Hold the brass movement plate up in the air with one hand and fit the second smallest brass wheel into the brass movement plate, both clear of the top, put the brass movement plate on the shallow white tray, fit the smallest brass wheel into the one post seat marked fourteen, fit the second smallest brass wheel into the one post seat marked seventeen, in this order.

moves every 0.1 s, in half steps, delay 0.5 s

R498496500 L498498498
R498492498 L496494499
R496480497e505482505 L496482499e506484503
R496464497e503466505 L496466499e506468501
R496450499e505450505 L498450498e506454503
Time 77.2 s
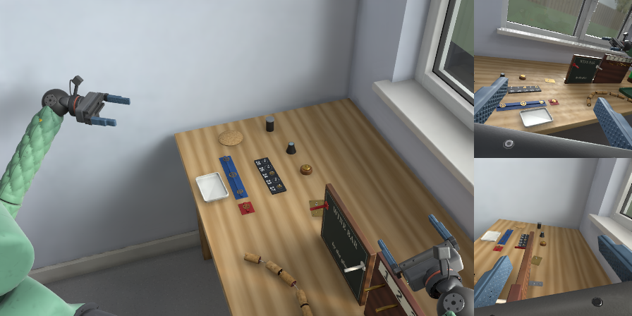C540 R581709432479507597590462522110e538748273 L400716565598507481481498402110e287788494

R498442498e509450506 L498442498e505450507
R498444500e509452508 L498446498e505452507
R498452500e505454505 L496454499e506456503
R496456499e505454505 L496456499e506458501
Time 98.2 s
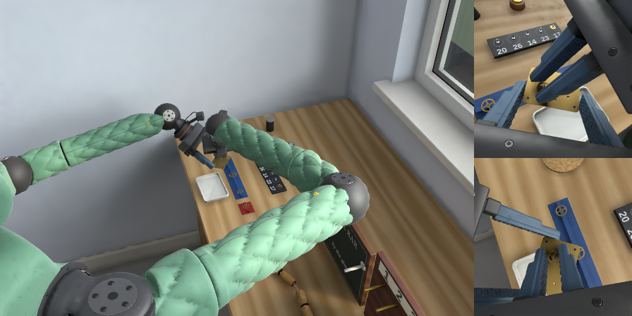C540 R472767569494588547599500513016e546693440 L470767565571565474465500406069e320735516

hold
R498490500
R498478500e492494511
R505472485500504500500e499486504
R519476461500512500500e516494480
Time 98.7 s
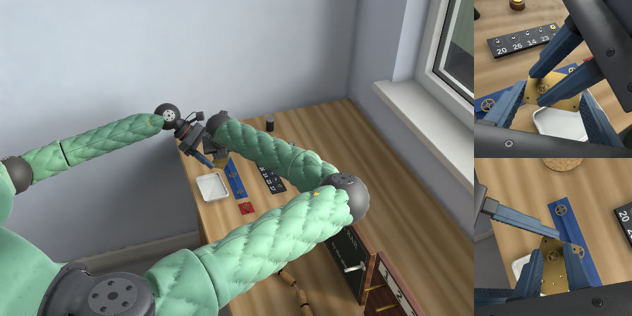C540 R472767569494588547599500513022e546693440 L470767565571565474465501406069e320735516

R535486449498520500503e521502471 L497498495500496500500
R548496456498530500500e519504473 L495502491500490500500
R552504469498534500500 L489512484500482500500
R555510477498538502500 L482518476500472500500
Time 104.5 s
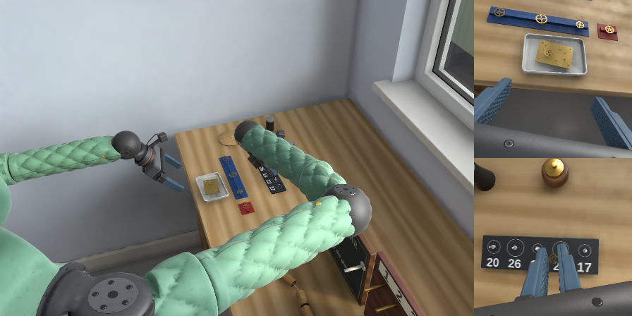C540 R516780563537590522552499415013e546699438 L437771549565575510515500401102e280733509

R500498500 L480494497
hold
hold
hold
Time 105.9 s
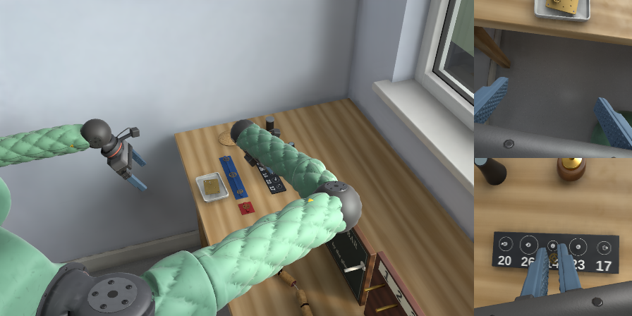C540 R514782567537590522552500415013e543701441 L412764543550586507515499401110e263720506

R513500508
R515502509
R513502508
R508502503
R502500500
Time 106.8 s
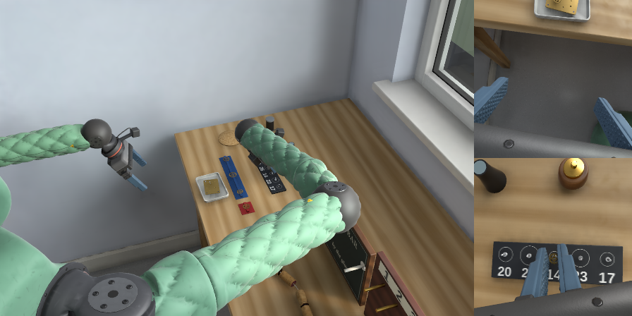C540 R517784569537590522552500415013e543702442 L412764543550586507515499401110e263720506

R498498500
hold
hold
R499496496
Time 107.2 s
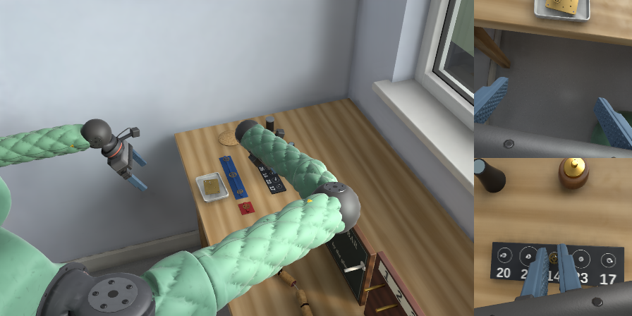C540 R517784569537590522552500415013e543702442 L412764543550586507515499401110e263720506

R501498496
R503498496
R502498498
R502498500
R500498500
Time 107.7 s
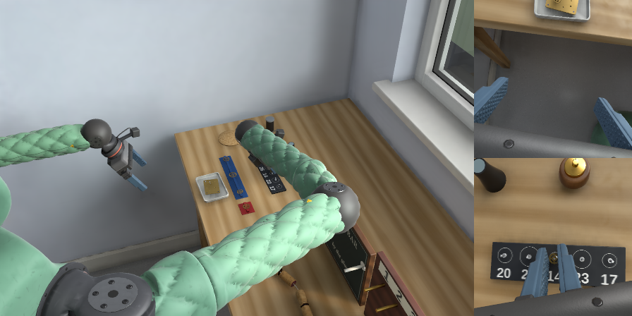C540 R517784569537590522552500415013e542702442 L412764543550586507515499401110e263720506

R498500498
hold
hold
hold
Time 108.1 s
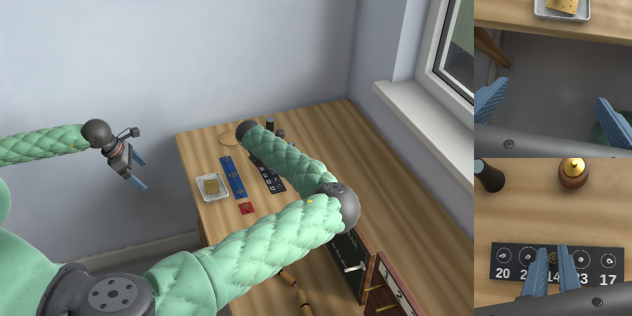C540 R517784569537590523552500415013e543702442 L412764543550586507515499401110e263720506

R498496498
R498494498
hold
R500496498
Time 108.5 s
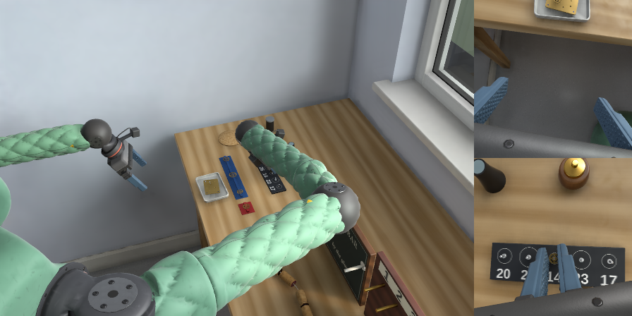C540 R517784569537590523552500415013e543702442 L412764543550586507515499401110e263720506

R498498498
hold
R498498498
hold
R502498498
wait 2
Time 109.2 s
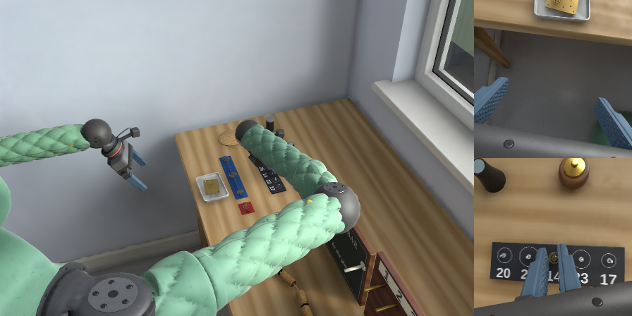C540 R517784569537590522552500415013e542702442 L412764543550586507515499401110e263720506

R500498500
R498498500
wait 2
R501500496
hold
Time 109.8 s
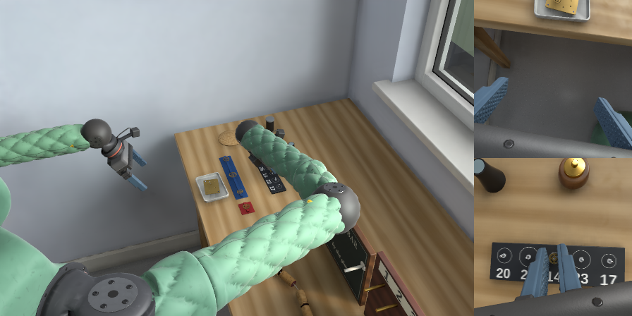C540 R517784569537590523552500415013e543702442 L412764543550586507515499401110e263720506

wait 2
R500494498
R498486498
R493482493
R488484490
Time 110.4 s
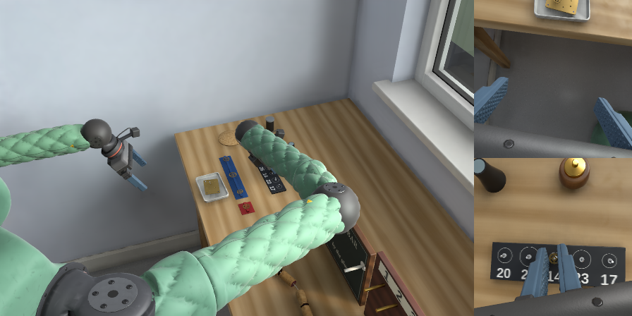C540 R517784569537590523552500415013e542702442 L412764543550586507515499401110e263720506

R484490487
R486494489
R489498492
Re490502510
hold
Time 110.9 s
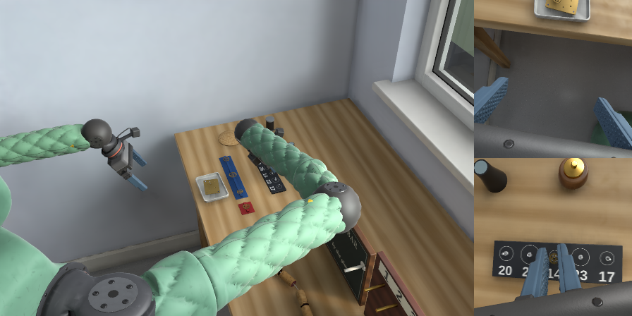C540 R516782568537590523553500415013e543702442 L412764543550586507515499401110e263720506

hold
hold
hold
hold
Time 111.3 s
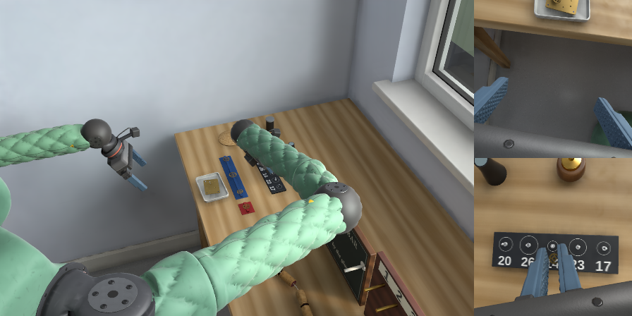C540 R514782567537590523552500415013e543701441 L412764543550586507515499401110e263720506

hold
R498498500
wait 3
R506498501
R513500506
R517502509
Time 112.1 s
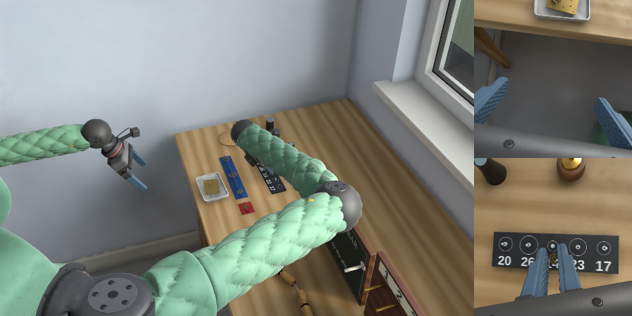C540 R514782567537590523552500415013e543701442 L412764543550586507515499401110e263720506

R515502509
R510502504
R502502500
R498502498
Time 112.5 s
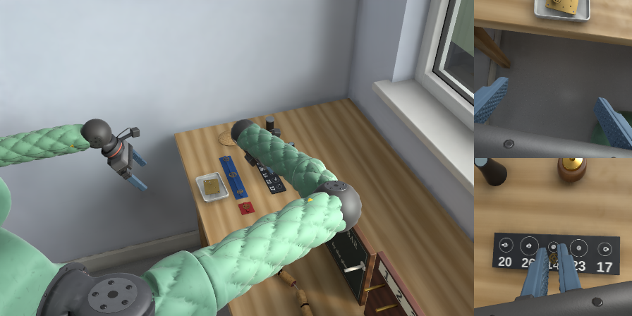C540 R515783568537590522552500415013e543701442 L412764543550586507515499401110e263720506

R498502498
R500500498
hold
hold
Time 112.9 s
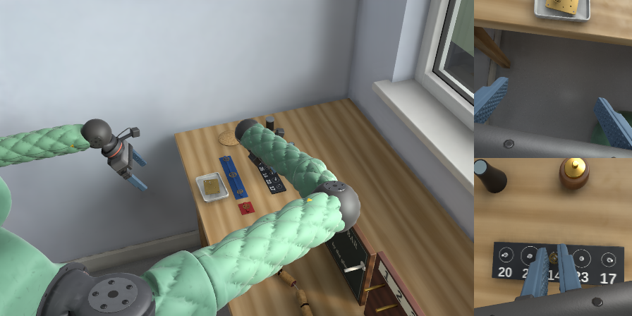C540 R517784569537590522552500415013e543702442 L412764543550586507515499401110e263720506

R500496500
hold
R498498500
R496498497
hold
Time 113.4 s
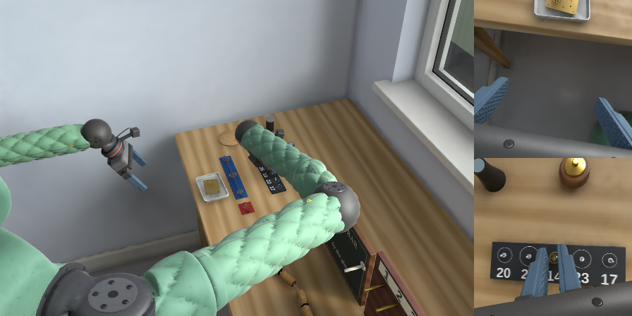C540 R517785569537590522552500415013e542702442 L412764543550586507515499401110e263720506

R501498496
hold
R501500496
R500500498
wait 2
